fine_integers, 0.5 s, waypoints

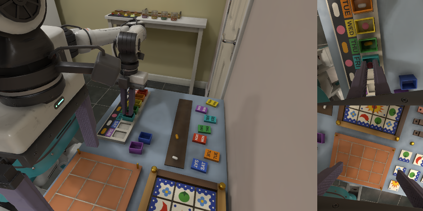R 318 -209 224, 0 0 -100, 0 -100 0, 128. L 294 158 52, -7 -7 -100, 99 -11 -6, 14. Base. Camera 474 -357 504, -9 78 -62, 99 14 3
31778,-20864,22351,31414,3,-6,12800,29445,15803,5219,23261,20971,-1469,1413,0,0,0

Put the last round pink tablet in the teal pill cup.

31759,-20867,22376,31415,4,-4,12800,29640,16068,4556,23219,20935,-1498,678,-16,-2,1
